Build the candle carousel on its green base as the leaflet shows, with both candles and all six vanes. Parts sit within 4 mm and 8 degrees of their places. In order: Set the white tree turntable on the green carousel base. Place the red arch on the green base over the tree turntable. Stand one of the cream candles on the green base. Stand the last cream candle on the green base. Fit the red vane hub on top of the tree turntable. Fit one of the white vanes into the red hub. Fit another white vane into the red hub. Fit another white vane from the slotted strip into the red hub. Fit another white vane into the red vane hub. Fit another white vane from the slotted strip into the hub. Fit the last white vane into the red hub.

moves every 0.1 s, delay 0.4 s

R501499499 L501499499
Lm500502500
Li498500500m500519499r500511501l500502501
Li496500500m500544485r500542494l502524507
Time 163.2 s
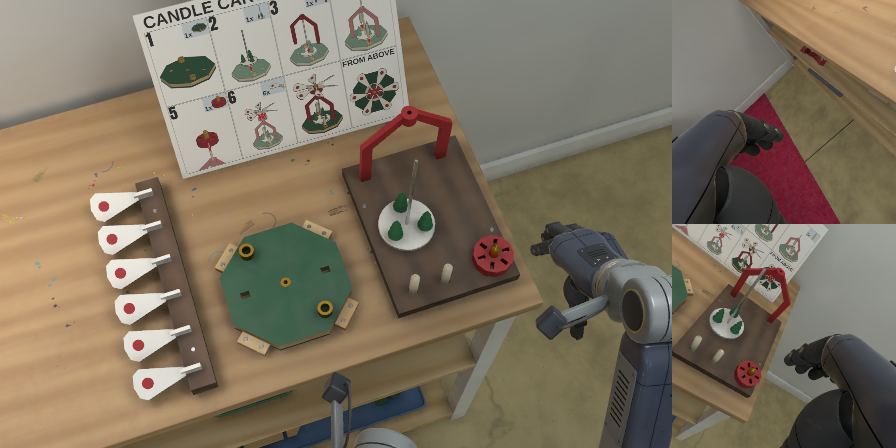C564 R567754349500600500473500596096t515488623i521606624m504606625r487607622l472604602e573763280 L480771287500600502599499516096t515512623i521394624m504394625r487393622l472396602e553774262

Li495500500m502555462r502563467l506554496
Lm502540457r503550448l507561468
Li498500500m502517469l505538455
Ll501511465
Lm500501494l500500486
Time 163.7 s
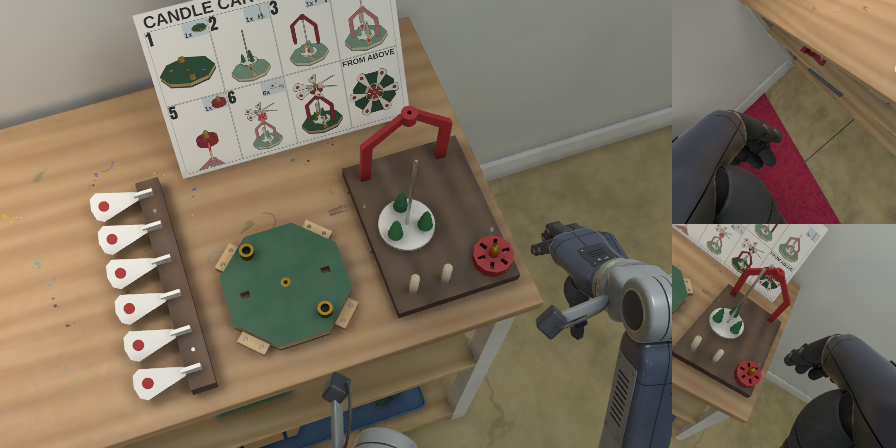C564 R567754349500600500473500596096t515488623i521606624m504606625r487607622l472604602e573763280 L480770287500600502599499516086t515512623i518395624m504428617r487423620l473411608e553774262

Lm500500496r500500495l501500495
Ll501499497
L501500502501501500500l500499497
L501499506502502499500l500499499
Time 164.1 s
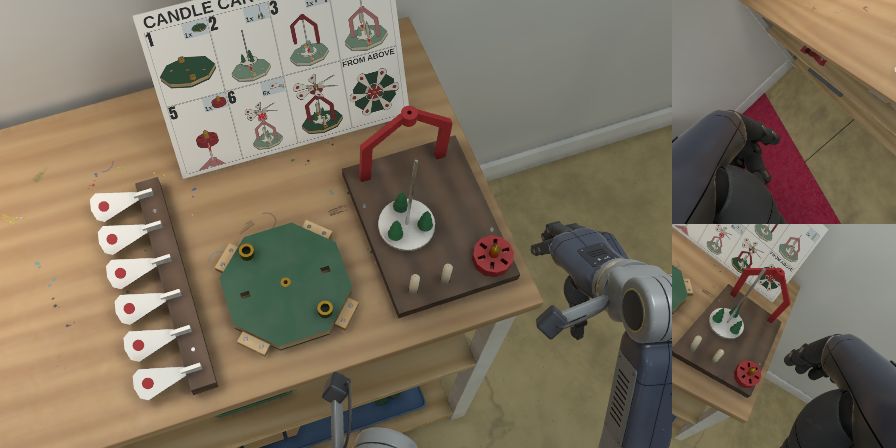C564 R567754349500600500473500596096t515488623i521606624m504606625r487607622l472604602e573763280 L480770287500600502599499516072t515512623i515395624m506456578r490460571l478462564e553774262

L502499510503504499500e496500503
L503498515505505498500e493501503
L503497519506507498500e492501505
L504496523506508498500e492500507
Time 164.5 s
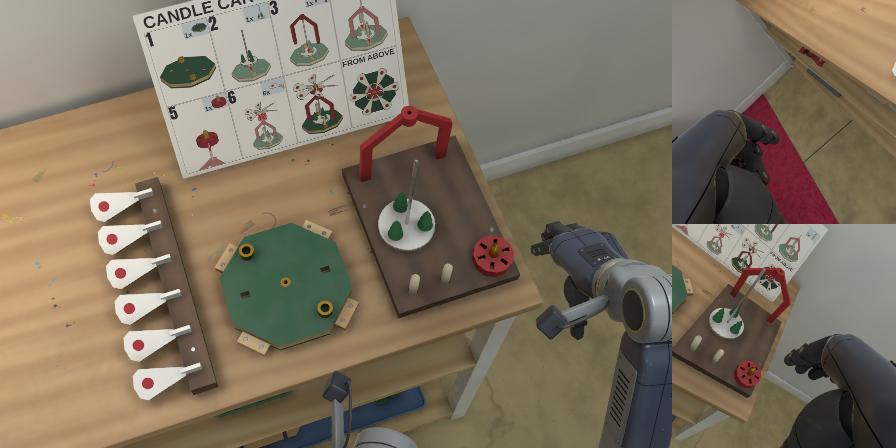C564 R567754349500600500473500596096t515488623i521606624m504606625r487607622l472604602e573763280 L480770288500600503599499516072t515512623i515394624m506456575r490460566l479461560e553774262

L506496527507510497500e491500507
L507494530509511496500e489499507
L508492532509513497500e488499508
L510490533509514497500e486500508
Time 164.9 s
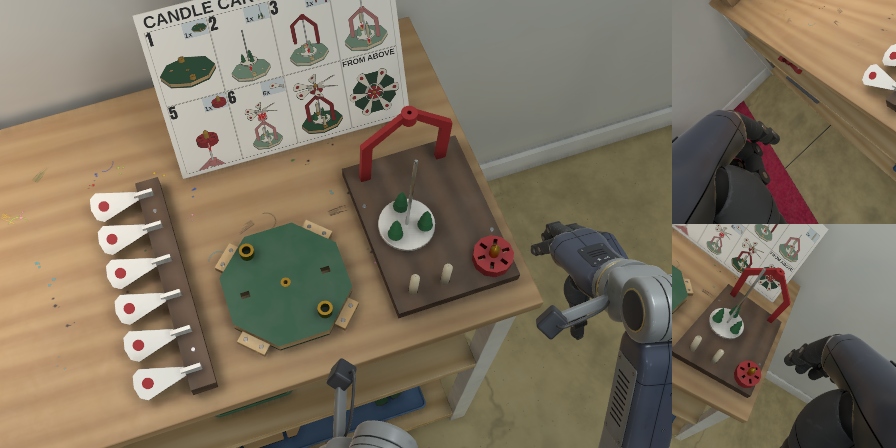C564 R567754349500600500473500596096t515488623i521606624m504606625r487607622l472604602e573763280 L481770296504599510600495506072t515512623i515394624m506456575r490460566l479461560e550774264

L513489534510516496500e484500508
L515488535510517496500e482500508
L517487534509519496500e480500508
L520486532509520496500e479499508
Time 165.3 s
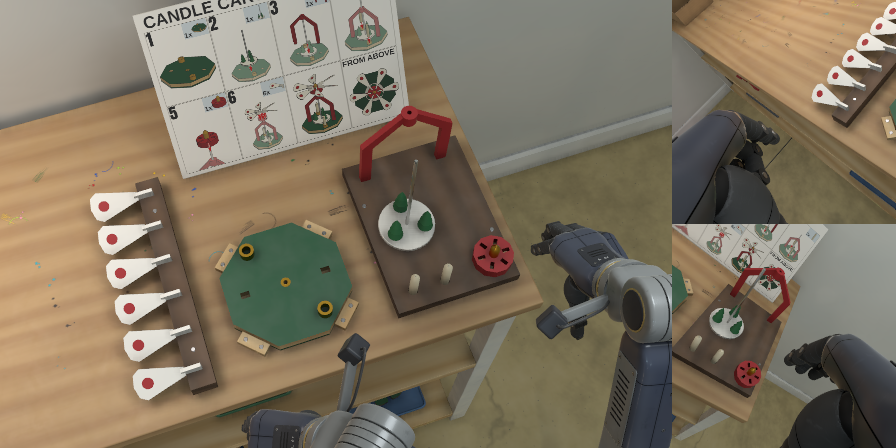C564 R567754349500600500473500596096t515488623i521606624m504606625r487607622l472604602e573763280 L484767310512597520599491488072t515512623i515394624m506456575r490460566l479461560e546774267

L522486530508521496500e477499506
L524486527507522496500e475499505
L526487522506523496500e474499504
L527489518505524496500e473499504
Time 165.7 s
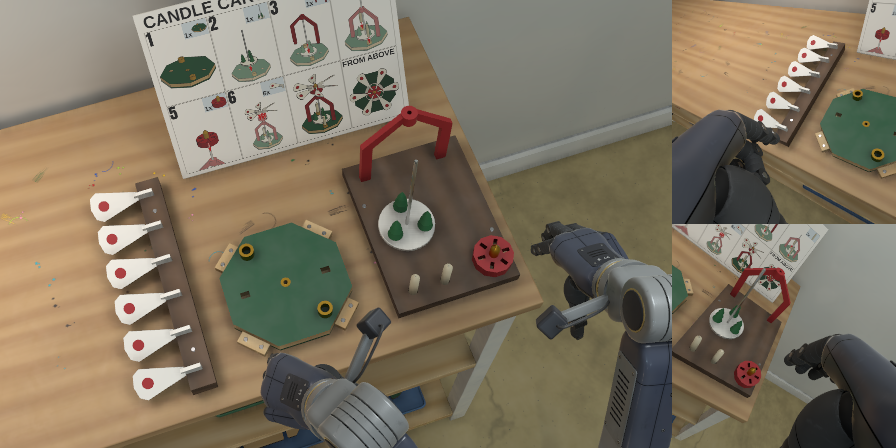C564 R567754349500600500473500596096t515488623i521606624m504606625r487607622l472604602e573763280 L491762326524593528591488461072t515512623i515394624m506456575r490460566l479461560e538774271

L526489514504524496500e471498503
L524487510504523496500e468497501
L520483506506522497500e464495500
L514478504508520498500e461493500
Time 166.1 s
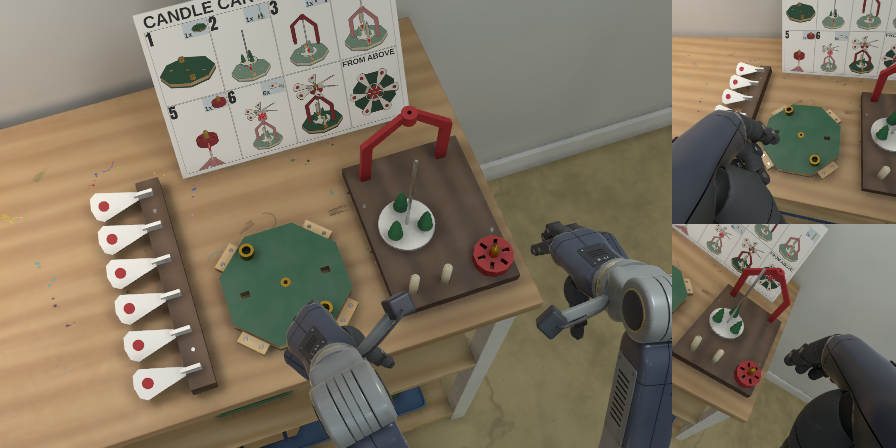C564 R567754349500600500473500596096t515488623i521606624m504606625r487607622l472604602e573763280 L502756337538589525572488432072t515512623i515394624m506456575r490460566l479461560e528773273

L507471503510517499500e457489499
L499464503512513501500e454485498
L493460502514509504500e452482495
R501500499 L491458500515506505500e451479490
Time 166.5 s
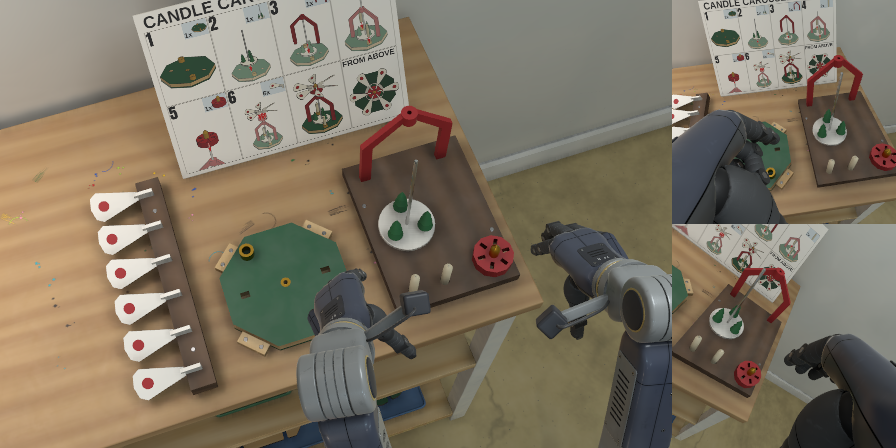C564 R567754349500600500473500596096t515488623i521606624m504606625r487607622l472604602e573763280 L512750341549586516545491411072t515512623i515394624m506456575r490460566l479461560e514772274

L490460497514504505500e452477485
L491466494512504505500e453476480
L492474491509504505500e455476475
L493482489506503505500e459475470
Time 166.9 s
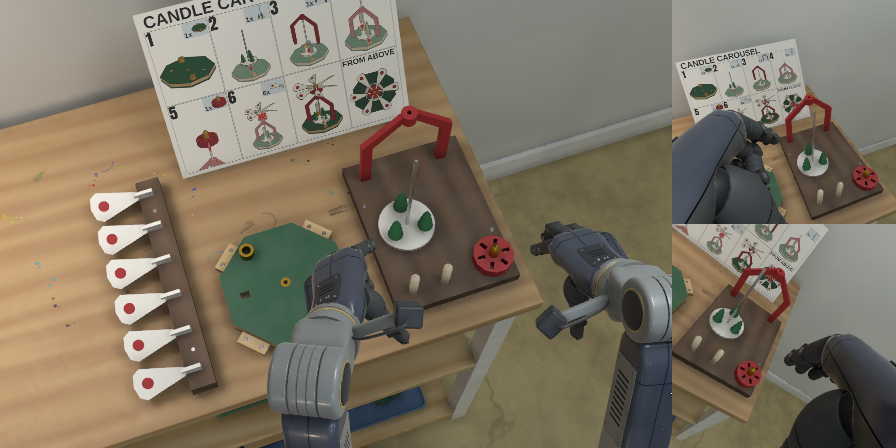C564 R567754349500600500473500596096t515488623i521606624m504606625r487607622l472604602e573763280 L511734343549584523528509405072t515512623i515394624m506456575r490460566l479461560e495766274

L494490488503502503500e463475466
L494496486501502502500e468475463
L492502485499501501500e472475461
L491506485497500500500e477475460
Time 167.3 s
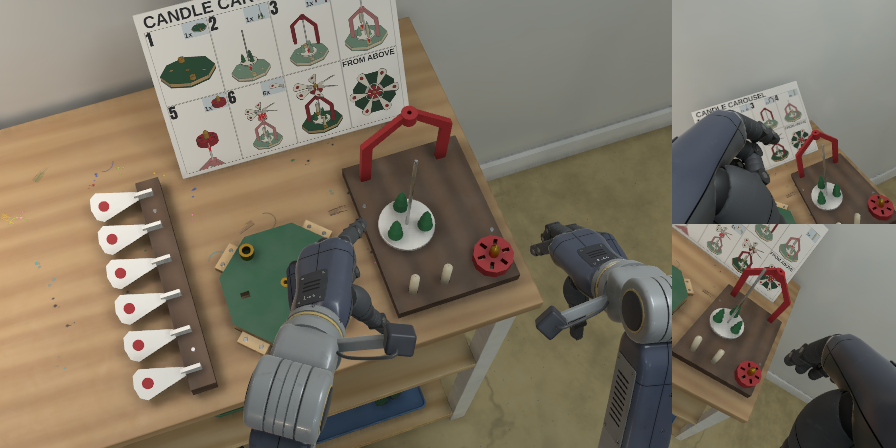C564 R567754349500600500473500596096t515488623i521606624m504606625r487607622l472604602e573763280 L506721341543584533521526406072t515512623i515394624m506456575r490460566l479461560e474755266

L491510484495499498500e482476461
L490512484494498497500e486477461
L490514484494497496500e490478463
L489514484494496496500e493478464
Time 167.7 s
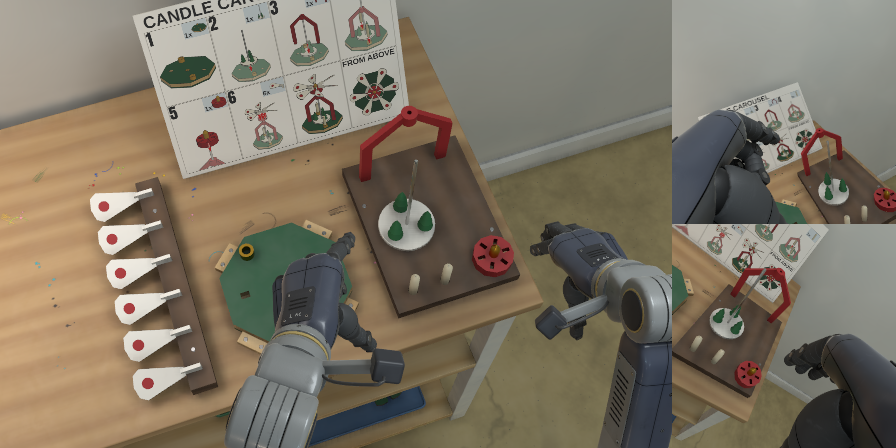C564 R567754349500600500473500596096t515488623i521606624m504606625r487607622l472604602e573763280 L502721335542585533519527406072t515512623i515394624m506456575r490460566l479461560e459743250

L489513484494496495500e496480467
L490512485494495495500e498482470
L490512486495495495500e500483472
L491511487495495495500e501485476
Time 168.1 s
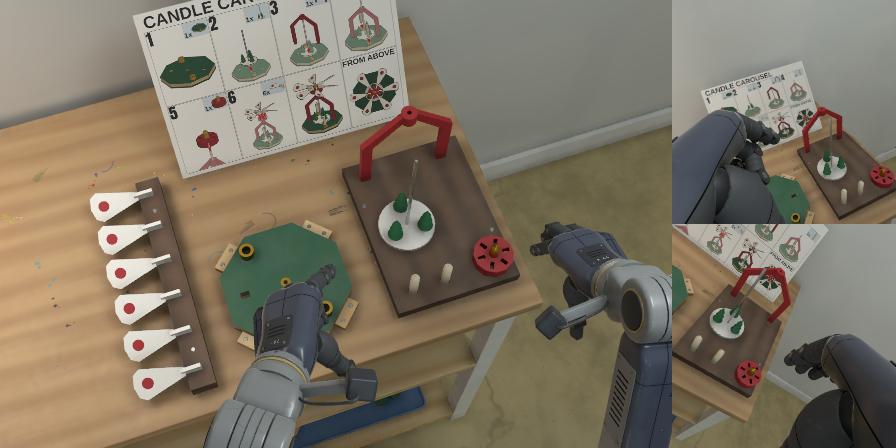C564 R567754349500600500473500596096t515488623i521606624m504606625r487607622l472604602e573763280 L497727328545585527523518404072t515512623i515394624m506456575r490460566l479461560e452733233

L493509488496495496500e502488480
L494507490497496496500e503490485
L495506492497497497500e502492488
L497504494498498498500e501495491
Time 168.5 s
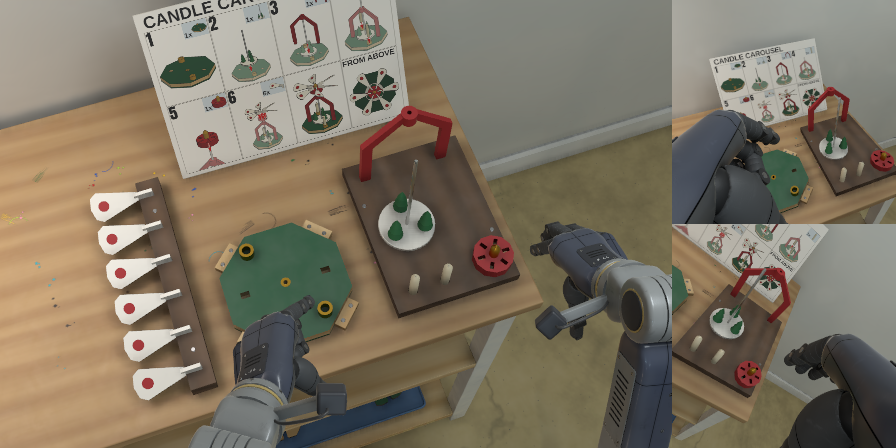C564 R567754349500600500473500596096t515488623i521606624m504606625r487607622l472604602e573763280 L493732323549584523530509405072t515512623i515394624m506456575r490460566l479461560e451725218

L499502496499498499500e501497496
L500500498e501498500
Le500500500
hold
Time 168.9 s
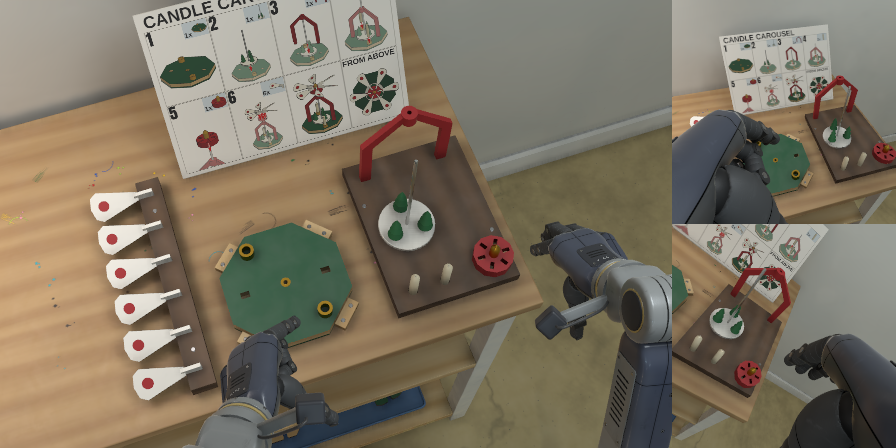C564 R567754349500600500473500596096t515488623i521606624m504606625r487607622l472604602e573763280 L489736318553582522537501407072t515512623i515394624m506456575r490460566l479461560e452720211

hold
hold
hold
L502499499
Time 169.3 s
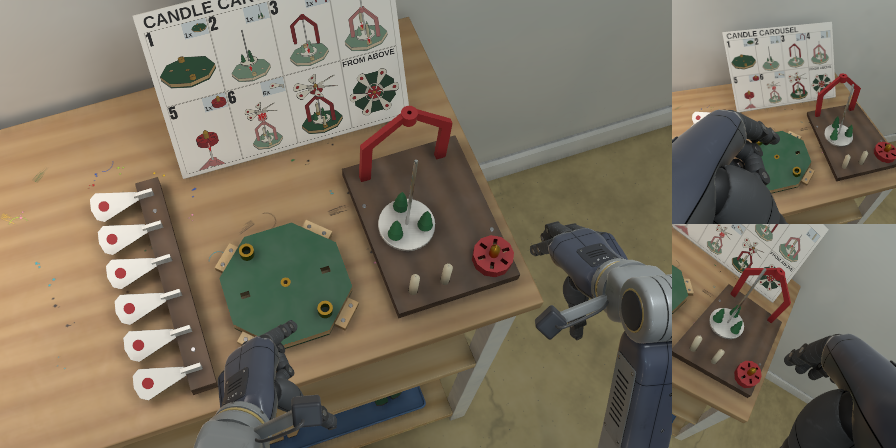C564 R567754349500600500473500596096t515488623i521606624m504606625r487607622l472604602e573763280 L489737318553582522538500408072t515512623i515394624m506456575r490460566l479461560e452720209

L503498498
hold
L502499499
hold
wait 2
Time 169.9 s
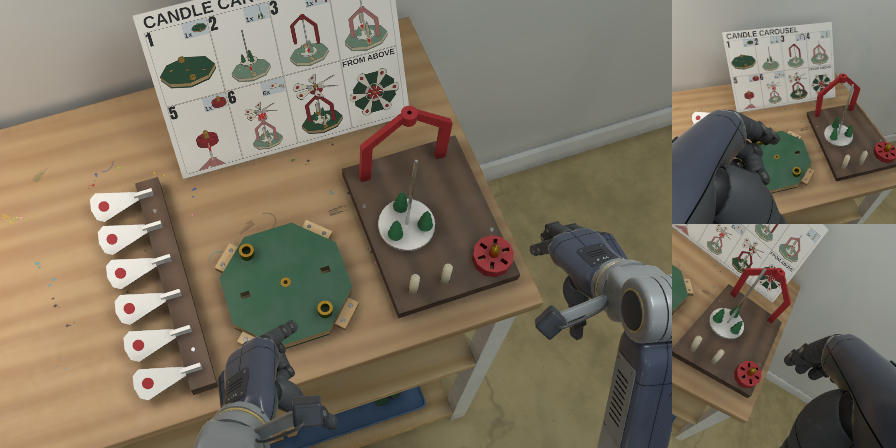C564 R567754349500600500473500596096t515488623i521606624m504606625r487607622l472604602e573763280 L489736317553582522538500408072t515512623i515394624m506456575r490460566l479461560e452720209

R501498500
R500495501502499502500
R500491503503498503500e503499506
R499487506504497504500e504499511
R498483508505496504500e504498514
R498479509507495505500e505498516
R498475509509494506500e506497518
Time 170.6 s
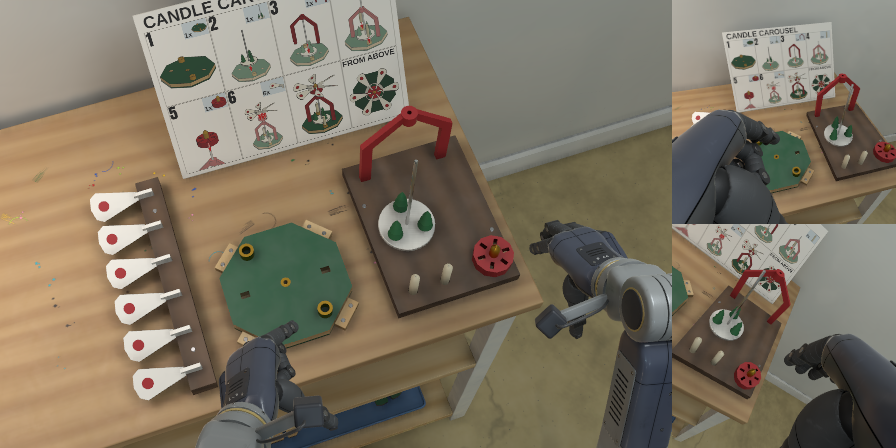C564 R567753350499600500473500596096t515488623i521606624m504606625r487607622l472604602e573763280 L489736317553582522538500408072t515512623i515394624m506456575r490460566l479461560e452720209

R498471509510493506500e508497521
R498468509511492506500e511496524
R498466507512491506500e514496526
R499464505513490505500e516495528
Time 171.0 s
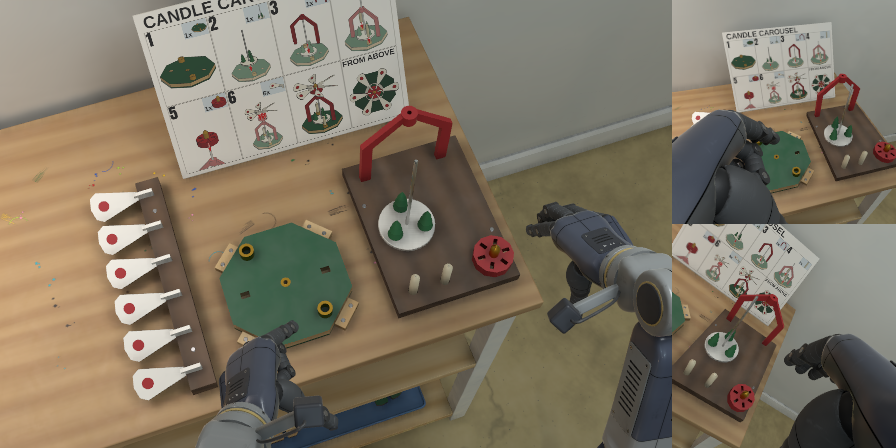C564 R565746354493599508467489594096t515488623i521606624m504606625r487607622l472604602e575762286 L489736317553582522538500408072t515512623i515394624m506456575r490460566l479461560e453719209

R500464503514489503500e519494529
R501465500514488502500e523494530
R501467497514487500500e528493530
R502470494514486498500e532493529
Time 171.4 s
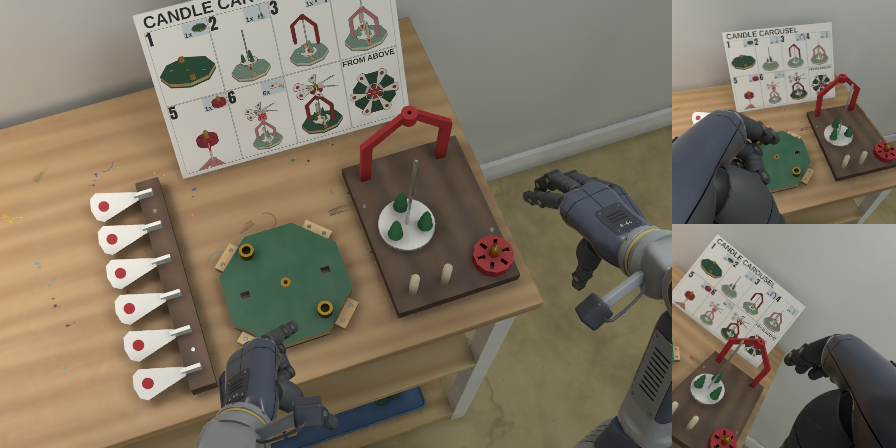C564 R563732358483596523458471586096t515488623i521606624m504606625r487607622l472604602e579761296 L489736317553582522538500408072t515512623i515394624m506456575r490460566l479461560e453720209

R503473492514487498500e535492528
R505478491512488497500e539492527
R506482492510490497500e543490525
R507485494507492498500e547489522
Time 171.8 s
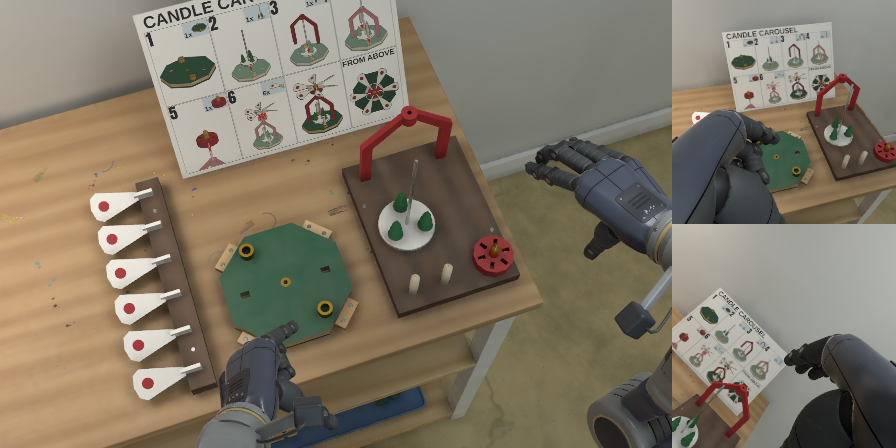C564 R562717359476589539444454569096t515488623i521606624m504606625r487607622l472604602e589757309 L489736317553582522538500408072t515512623i515394624m506456575r490460566l479461560e453720209

R508488496504495500500e549488518
R510491498502497501500e551487514
R511495500499499503500e554486509
R512499501496501503500e556485505
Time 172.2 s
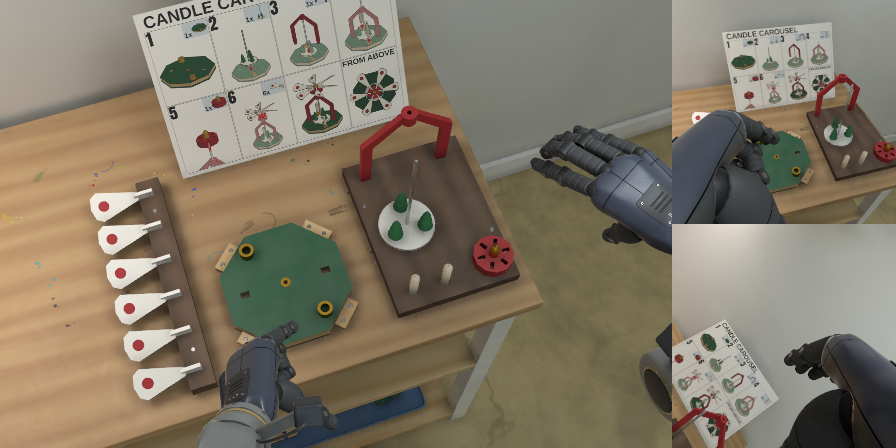C564 R563706357472582550431447549096t515488623i521606624m504606625r487607622l472604602e606753321 L489736317553582522538500408072t515512623i515394624m506456575r490460566l479461560e453720209

R514504502494502503500e556485499
R516509502491502503500e554485494
R517513502489503504500e554485488
R519517502487504504500e554484483
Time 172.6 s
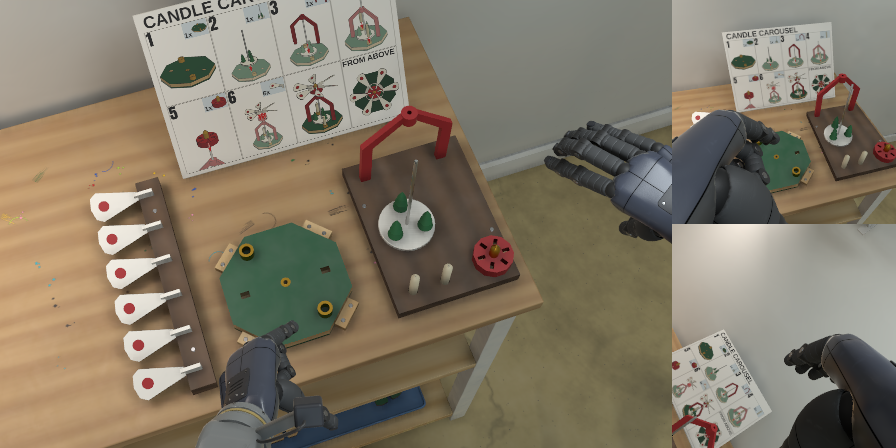C564 R566703356470580552429445543096t515488623i521606624m504606625r487607622l472604602e628747328 L489736317553582522538500408072t515512623i515394624m506456575r490460566l479461560e453720209

R521520501485505504500e549484480
R523522501484507504500e545485477
R524523501483508505500e543484473
R525523500482509505500e540484471
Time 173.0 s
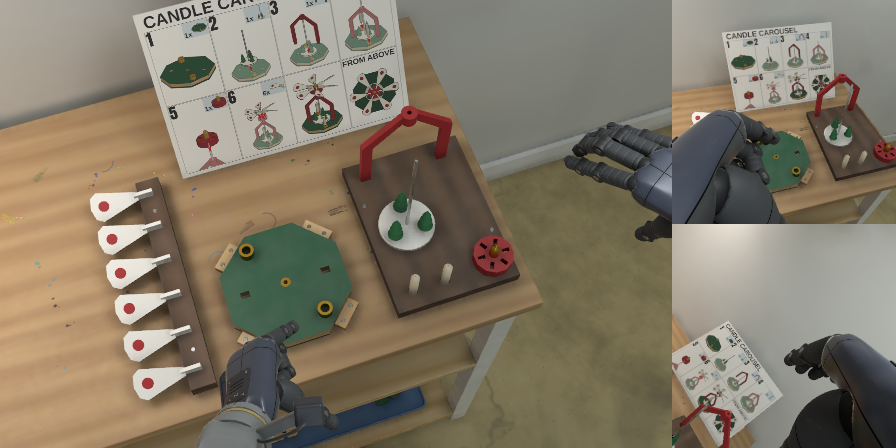C564 R572707357468585543433448553096t515488623i521606624m504606625r487607622l472604602e652740325 L489736317553582522538500408072t515512623i515394624m506456575r490460566l479461560e453720209

R526523499482510506500e534485470
R526521499483511507500e530486469
R526520498483512507500e526487470
R525518498484512507500e522487471
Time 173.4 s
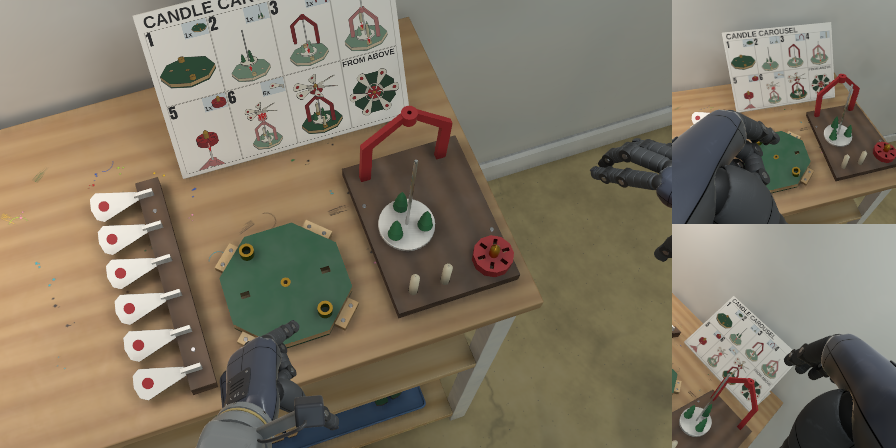C564 R582717357466591525442459570096t515488623i521606624m504606625r487607622l472604602e673733315 L489736317553582522538500408072t515512623i515394624m506456575r490460566l479461560e453720209

R523516498485511507500e518488473
R521514498487511506500e516490475
R520512497489510506500e512491477
R517510497490509506500e510492479
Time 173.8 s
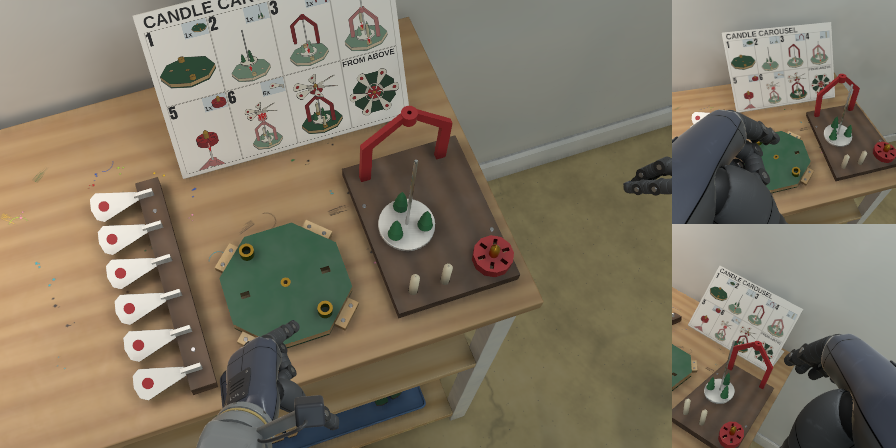C564 R592727356459591507459475588096t515488623i521606624m504606625r487607622l472604602e687727301 L489736317553582522538500408072t515512623i515394624m506456575r490460566l479461560e453720209

R515508498492508505500e507491483
R512506498494507504500e505494487
R509504498495505503500e503498492
R505503498497503501500e501498497
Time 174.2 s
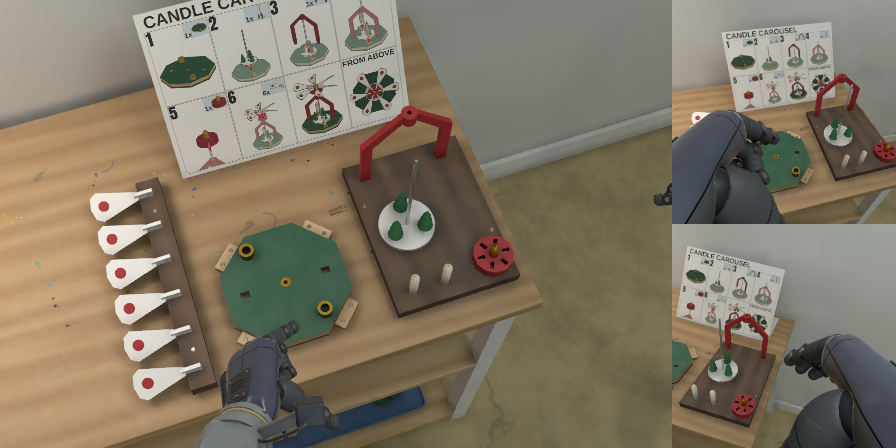C564 R601733355450586496476490597096t515488623i521606624m504606625r487607622l472604602e694722289 L489736317553582522538500408072t515512623i515394624m506456575r490460566l479461560e452720209

R502501499499501500500e502497497
Re501497499
hold
R501500498
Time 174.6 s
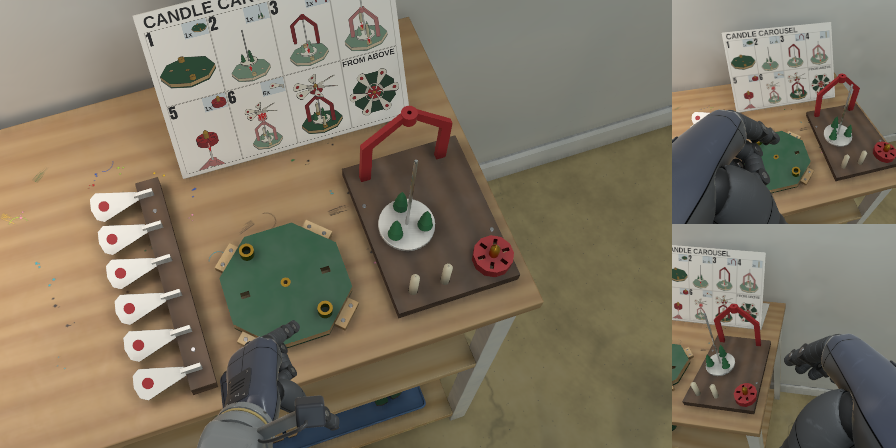C564 R606736354443582493487499599096t515488623i521606624m504606625r487607622l472604602e696720283 L489736317553582522538500408072t515512623i515394624m506456575r490460566l479461560e452720209

hold
B502502500
B509508501
B518516501
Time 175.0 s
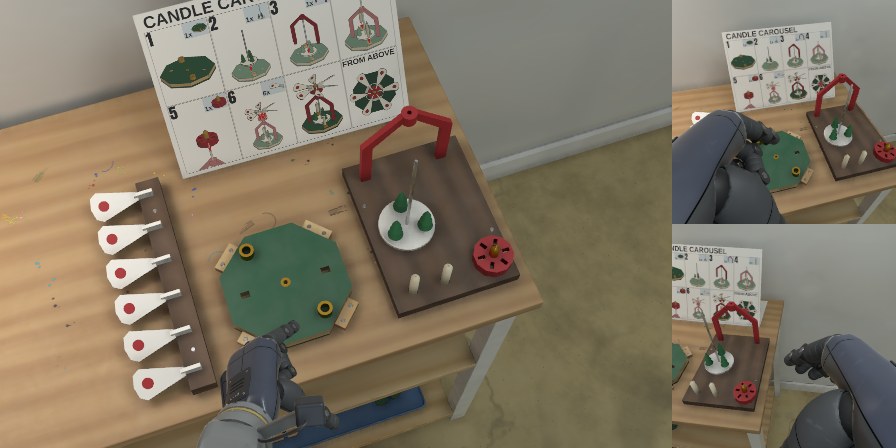C564 R607736354443582493487500599096t515488623i521606624m504606625r487607622l472604602e696719282 L489736317553582522538500408072t515512623i515394624m506456575r490460566l479461560e453720209

B526524501
B534531502
B540536503
B544540503
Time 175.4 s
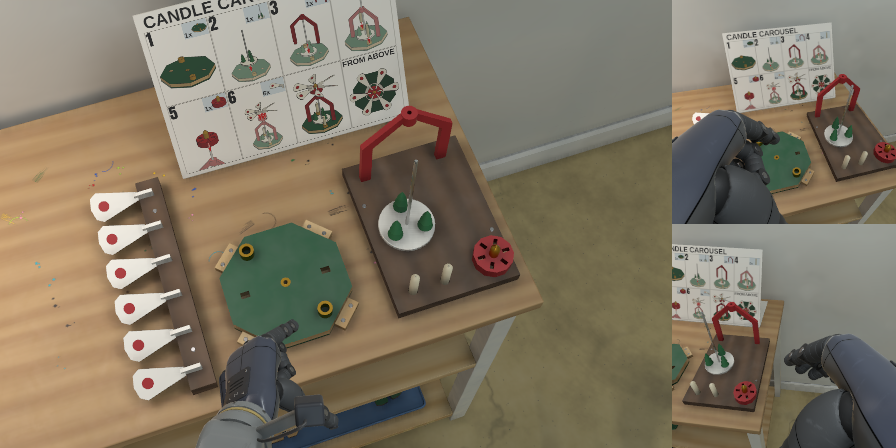C564 R606736354443582493487500599096t515488623i521606624m504606625r487607622l472604602e695719283 L489736318553582522538501408072t515512623i515394624m506456575r490460566l479461560e451720210

B547542503
B548543503
B547543503
B545541503
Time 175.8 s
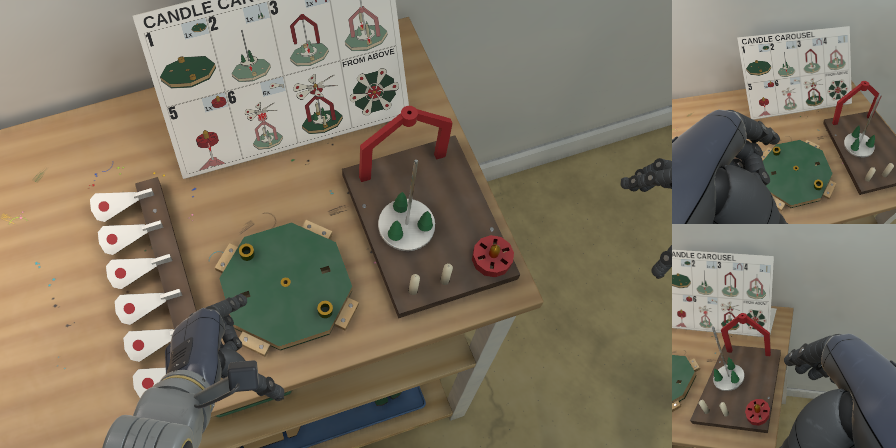C564 R588736365443582493487500599096t515488623i521606624m504606625r487607622l472604602e678719294 L471736327553582523539500408072t515512623i515394624m506456575r490460566l479461560e435720219

B542537502
B536532502
B529527502
B521520502
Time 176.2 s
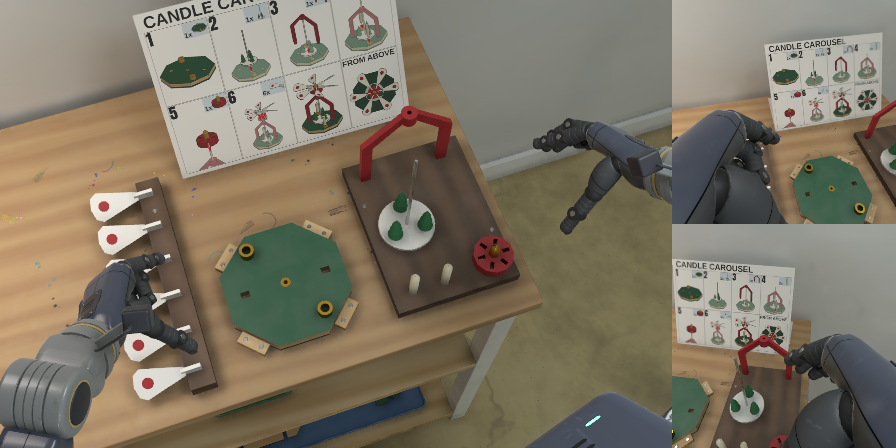C564 R566736378443582492486500599096t515488623i521606624m504606625r487607622l472604602e653719309 L449736339553582523539500408072t515512623i515394624m506456575r490460566l479461560e411720232

B513511501
hold
hold
hold
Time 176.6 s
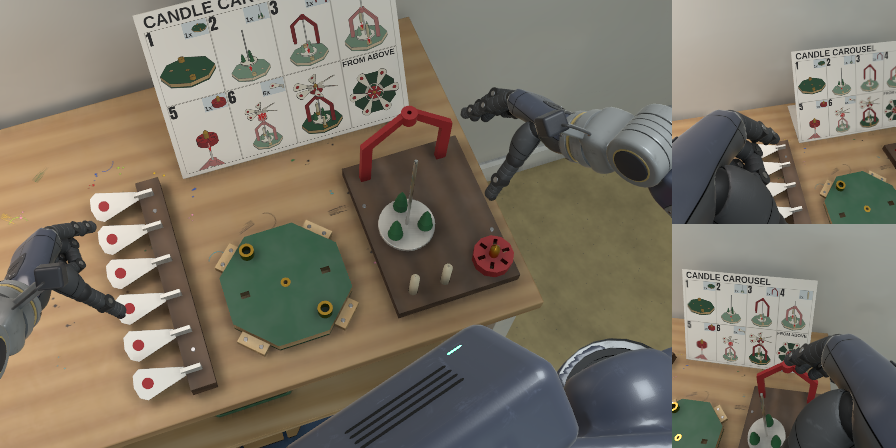C564 R542736390444582491485500599096t515488623i521606624m504606625r487607622l472604602e634719320 L426736351553582523540500408072t515512623i515394624m506456575r490460566l479461560e392720241

hold
R497500501
hold
hold
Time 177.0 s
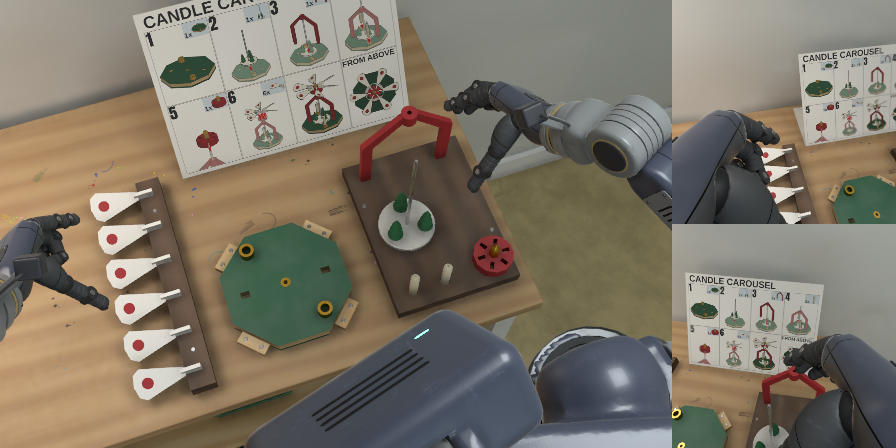C564 R539736392444582491485500599096t515488623i521606624m504606625r487607622l472604602e631719322 L423736353552582523540500408072t515512623i515394624m506456575r490460566l479461560e389720243

hold
hold
hold
R500501499 L500501499
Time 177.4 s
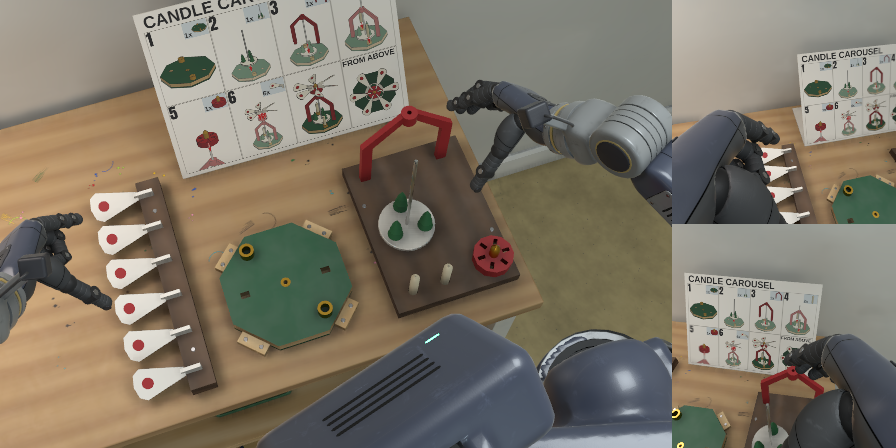C564 R539736392443582491485500599096t515488623i521606624m504606625r487607622l472604602e631719323 L423736353552582523540500408072t515512623i515394624m506456575r490460566l479461560e389720244

R500506500e500506501 L500506500e500506501
R500514499e500514501 L500514500e500514501
R500521499e500521500 L500522499e500521500
R500523499e500523500 L500523498e500523500
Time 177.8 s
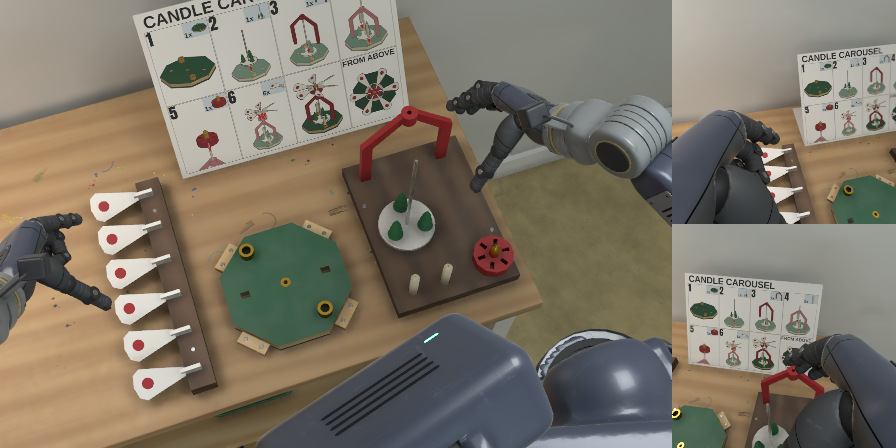C564 R539736392443582491485500599096t515488623i521606624m504606625r487607622l472604602e631719323 L423736353552582523540500408072t515512623i515394624m506456575r490460566l479461560e389720243

R501523499e500523500 L501523498e500523500
R501520498e500521501 L501520499e500521501
R500513498e500516502 L500513499e499516502
R500505499
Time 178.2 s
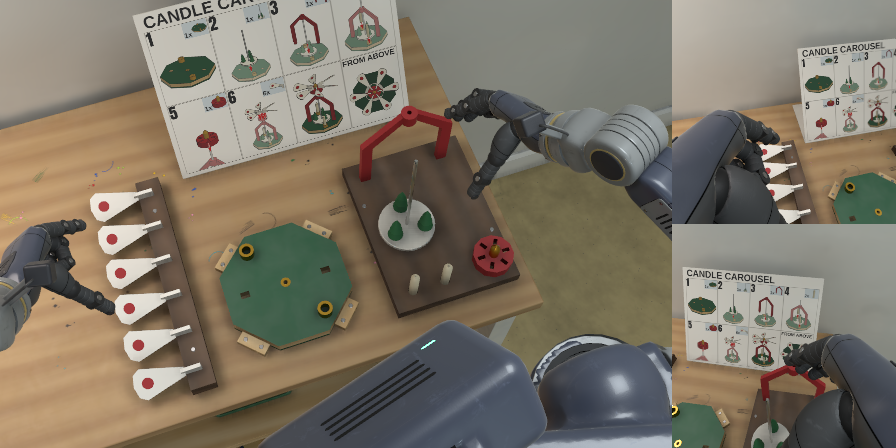C564 R539742392443582491485500599096t515488623i521606624m504606625r487607622l472604602e631725322 L423742353552582523540500408072t515512623i515394624m506456575r490460566l479461560e389725244

hold
hold
hold
hold
